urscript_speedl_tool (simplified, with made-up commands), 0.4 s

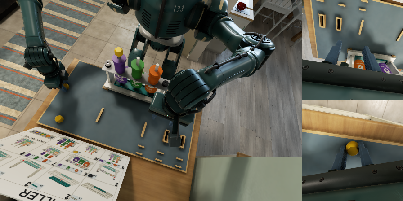R -328 633 322, 0 100 0, -9 0 100, 29. L 101 426 119, 0 100 0, -94 0 34, 50. Base. Camera 1416, 13 91 39, 99 -14 0

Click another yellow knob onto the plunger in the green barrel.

right: speedl(in_tool([-0.022, -0.001, -0.048, 0.00, 0.00, 0.00]), a=5)
right: rq_move(255)
left: speedl(in_tool([0.000, 0.000, 0.000, 0.00, 0.00, 0.00]), a=5)
left: rq_move(140)
set_base([0.000, 0.000, 0.000])
